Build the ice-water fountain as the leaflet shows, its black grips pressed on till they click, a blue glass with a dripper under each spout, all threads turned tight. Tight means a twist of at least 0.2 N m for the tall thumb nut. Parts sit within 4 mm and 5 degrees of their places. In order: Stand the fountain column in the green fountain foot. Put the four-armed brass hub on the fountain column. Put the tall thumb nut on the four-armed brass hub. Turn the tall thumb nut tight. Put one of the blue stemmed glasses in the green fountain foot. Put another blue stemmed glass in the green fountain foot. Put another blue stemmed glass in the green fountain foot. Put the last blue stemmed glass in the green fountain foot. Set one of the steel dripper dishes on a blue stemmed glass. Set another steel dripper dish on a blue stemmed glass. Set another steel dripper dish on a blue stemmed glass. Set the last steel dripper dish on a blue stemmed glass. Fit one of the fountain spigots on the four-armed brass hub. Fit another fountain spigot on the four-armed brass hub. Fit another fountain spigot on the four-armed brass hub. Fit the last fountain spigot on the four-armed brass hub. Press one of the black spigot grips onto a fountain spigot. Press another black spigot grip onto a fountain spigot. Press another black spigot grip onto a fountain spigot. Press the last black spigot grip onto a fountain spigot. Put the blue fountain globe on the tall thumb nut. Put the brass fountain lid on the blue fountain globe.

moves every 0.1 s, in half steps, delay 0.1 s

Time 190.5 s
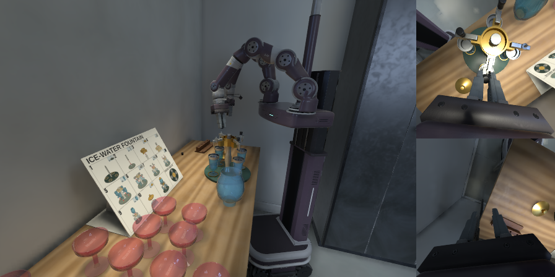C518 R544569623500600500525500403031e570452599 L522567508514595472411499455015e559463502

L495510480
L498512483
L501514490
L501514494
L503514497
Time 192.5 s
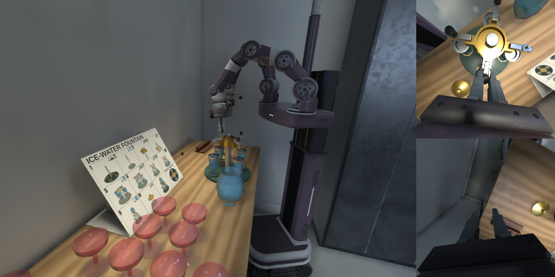C518 R544569623500600500525500403031e570452599 L521572504514595472411500455015e556466501

hold
hold
hold
L502506499
L502512499
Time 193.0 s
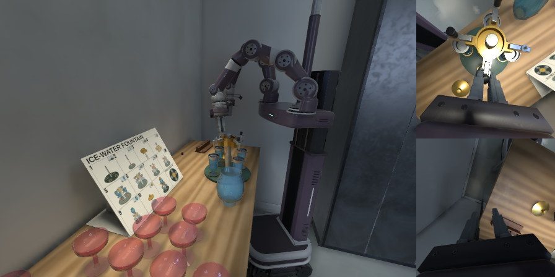C518 R544569623500600500525500403031e570452599 L521571504514595471411500455015e556466501

L502514499
L503516497
L503516497
hold
L503508497
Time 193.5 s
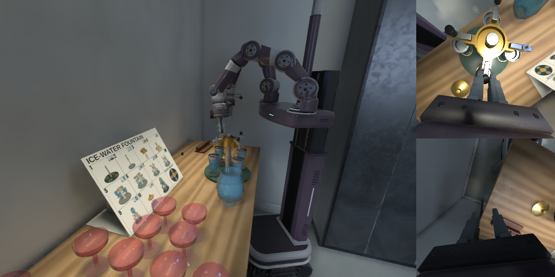C518 R545569623500600500525500403031e570452599 L521572504514595471411499455015e556467502

L503500497
L503494497
L502490499
hold
hold
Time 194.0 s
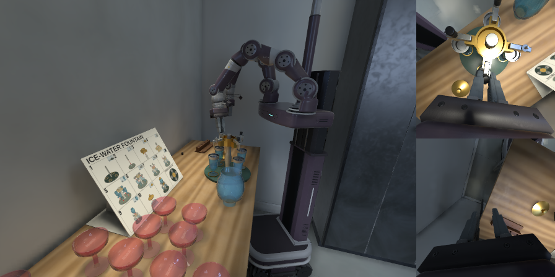C518 R544569623500600500525500403031e570452599 L521571504514595472411500455015e556466501

hold
R502498499
hold
L502504499
L502512499
L503514497
L503516497
